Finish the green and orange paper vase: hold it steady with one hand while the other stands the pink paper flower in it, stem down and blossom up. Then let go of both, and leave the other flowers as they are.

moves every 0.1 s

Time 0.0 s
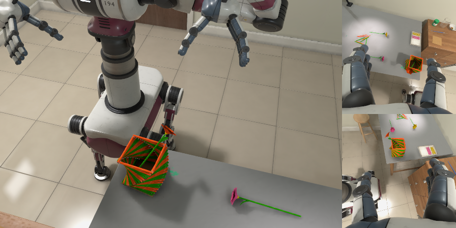C546 R404626438562566457458482411126t500425645i523574647m500574647r477574647e303580510 L523612408484563424401493515126t500576645i523426647m500426647r477426647e577630487

hold
Li500498499r500498499
Li500490495r500490495
Li500486493r500486493
Li500480489r500480489
Li500485491r500485491
Li500487491r500487491
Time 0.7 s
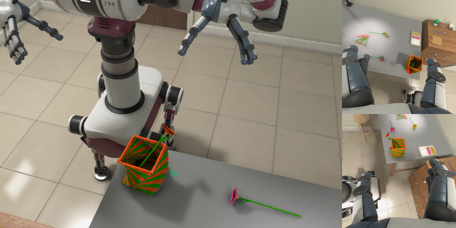C546 R404626438562566457458482411126t500425645i523574647m500574647r477574647e303580510 L523612408484563424401493515126t500576645i523407637m500426647r477407637e577630487

Li500490492r500490492
hold
hold
Rt500498499i500503499m500503499r500503499 Li500499499r500499499
Rt500490494i500510495m500510495r500510495
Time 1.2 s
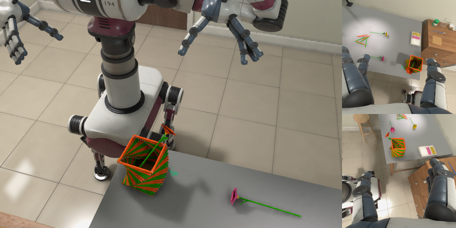C546 R404626438562566457458482411126t500424645i523575646m500575646r477575646e303580510 L523612408484563424401493515126t500576645i523397629m500426647r477397629e577630487

Rt500481487i500520489m500520489r500520489
Rt500476482i500524484m500524484r500524484
Rt500480484i500520486m500520486r500520486
hold
hold
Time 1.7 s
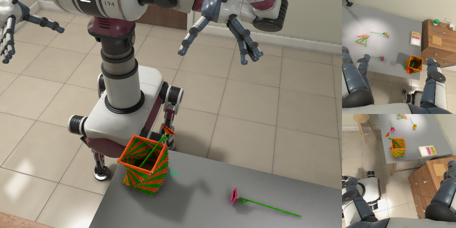C546 R404626438562566457458482411126t500400627i523601630m500601630r477601630e303580510 L523612408484563424401493515126t500576645i523398629m500426647r477398629e577630487

hold
R501501499t500500501i500500499m500500499r500500499 L501502499500501499500t500499500m500501500
R505508494500499499500t500505504i500495503m500495503r500495503 L503510495503504495500t500491500m500509500
R509516488501498498500t500505505 L506520491505508489500t500488500m500512500e502495505
R513524481501496497500t500506505i500494503m500494503r500494503 L509528486507512483500t500489500m500511500
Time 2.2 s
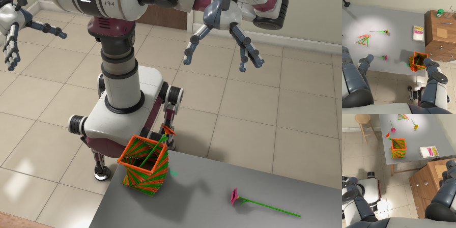C546 R407631435564565459460483410126t500402629i523597632m500597632r477597632e305580506 L525618405485569429403504524113t500567646i523398629m500436647r477398629e577629488

R516529478501495496500t500503502i500498501m500498501r500498501 L511533484509514480500t500491499m500511499
R516531475501495495500t500511507i500494504m500494504r500494504 L511534484510515478500t500493500m500511500
R516531475502495495500t500504503i500498501m500498501r500498501 L510533484510516478500t500494500m500511500
R516531475502494495500t500509506i500495503m500495503r500495503e508534467 L509532485510516478500t500494500m500512500
R517531475501494495500t500498499i500499500m500499500r500499500e508541469 L509532485510515478500t500493499m500512500
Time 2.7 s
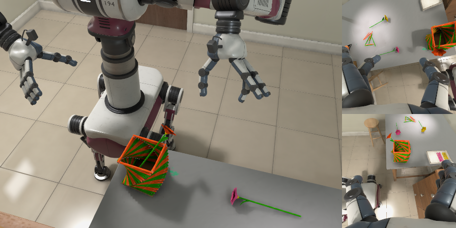C546 R416647422573560469469489406126t500410635i523591635m500591635r477591635e310593487 L530636397498585447422533554087t500557646i523398629m500452647r477398629e577623484

R517531475501495495500t500496498i500502499m500502499r500502499 L510532485510515478500t500492499m500512500
R517531475501495495500 L510532485510515478500t500492499m500512500
R517531476501495495500 L510533485510516478500t500492500m500512500
R517532476501495495500 L509534485510516478500t500491500m500512500
R518532477501496495500 L509536484510516478500t500490500m500512500
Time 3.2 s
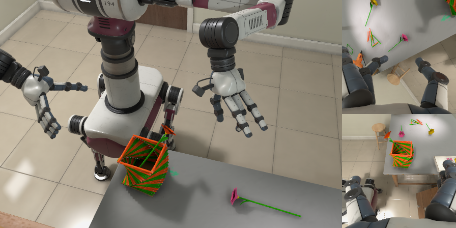C546 R426664409581554479478495403126t500405633i523594634m500594634r477594634e318616473 L536655389521590461459544580059t500546645i523398629m500469647r477398629e574616474

R519532477501496495500 L510537484509515478500t500490500m500505500
R519532478501496496500e526543485 L511539484509515478500t500489500m500505500
R520532479501496496500 L512541484510516478500t500488500m500504500
R521532480501497496500 L512543483510516478500t500488500
R521532481501497497500 L512546483509515479500t500489500m500502500
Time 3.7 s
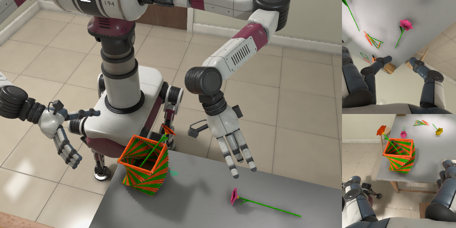C546 R437682398587548487486499401126t500405632i523594634m500594634r477594634e333637465 L543677380547582468502535594037t500531645i523398629m500477647r477398629e567611459

R522532482500497497500 L513548483508514481500t500493498i500502502m500512496r500502502
R522531483500498498500 L513547484507513483500t500497500i500499500m500500499r500499500
R519526488500499499500 L510538487505510488500t500494499i500501501m500508498r500501501
R514518492500499499500 L507527491503506492500t500498501i500500499m500494502r500500499
R507509496 L504514496
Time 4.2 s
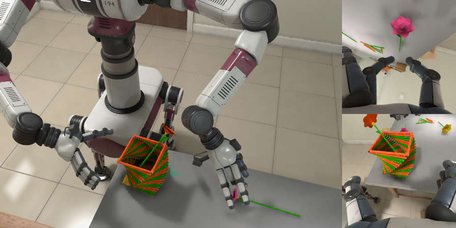C546 R447695391589545491490500400126t500405632i523594634m500594634r477594634e351649460 L549697373561573467526520594025t500524645i523400631m500481646r477400631e557612445

Li500498498r500498498
Li500498498r500498498
Lm500499500
R501501500 L500501500
R508505499 L503507498
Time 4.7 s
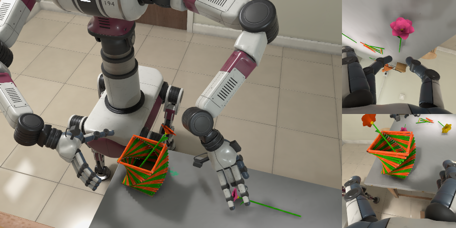C546 R447695391589546491490500401126t500405632i523594634m500594634r477594634e352649460 L550698373560573467526521594030t500525645i523402633m500477647r477402633e557613445

R515509499 L507514496i500497498r500497498
R522512498e522510498 L509520494
R525514497t500507505i500496502m500496502r500496502 L510523493i500496496r500496496
R527515498i500490507m500490507r500490507 L510524493
R526513498t500507505 L510523492t500495500m500504500
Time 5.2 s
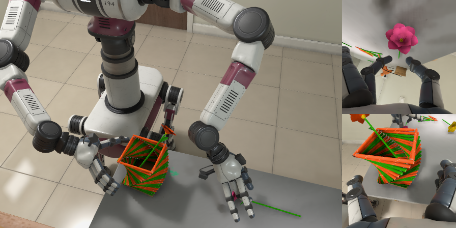C546 R460702390589545491490500400126t500410636i523588638m500588638r477588638e365654459 L555709369561573467526521594030t500524645i523398630m500477646r477398630e553616441

R523512498t500506504i500495504m500495504r500495504 L509520494m500505500
R518510498 L507516495t500495500
R513507499t500514507i500493503m500493503r500493503 L506512497t500496499m500504499
R509505499t500505503i500494503m500494503r500494503 L504508497t500488496i500503503m500516494r500503503
R505503500t500503502i500495503m500495503r500495503 L501504499t500496499i500500501m500505499r500500501
